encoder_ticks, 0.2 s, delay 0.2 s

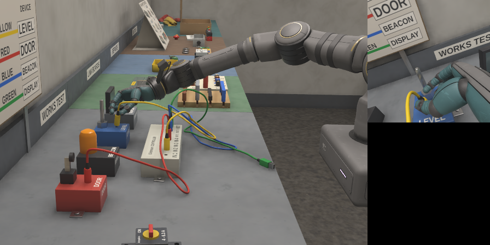R joints 55 82 53 52 22 35 -20, 678 -173 947, 35 82 -45, 91 -42 -6, 8, tips 13 24 104, 13 53 105, 5 36 62. Torso joints 588. Base. Camera 474 1023 1290, 3 -96 -29, -100 -3 1
2675,2977,2654,2640,2296,2450,1824,8,13,24,104,13,53,105,5,36,62,588,0,0,2048

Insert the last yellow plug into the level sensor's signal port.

2668,2973,2656,2651,2298,2434,1825,8,13,24,104,13,53,105,5,36,62,588,0,0,2048
